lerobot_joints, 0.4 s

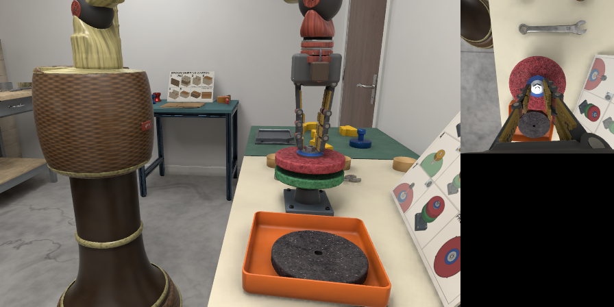R joints 22 59 15 47 0 59 54, 773 -295 153, -1 0 -100, 97 25 -1, 28. Torso joints 383. Camera 800 -1010 324, -27 92 -28, 96 28 0
{"j1.pos": 21.8, "j2.pos": 58.8, "j3.pos": 15.2, "j4.pos": 46.9, "j5.pos": 0.2, "j6.pos": 59.2, "j7.pos": 54.0, "grip.pos": 22, "t1.pos": 383.3}

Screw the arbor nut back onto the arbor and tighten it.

{"j1.pos": 21.9, "j2.pos": 58.5, "j3.pos": 15.4, "j4.pos": 47.1, "j5.pos": 0.3, "j6.pos": 59.0, "j7.pos": 4.1, "grip.pos": 22, "t1.pos": 383.3}
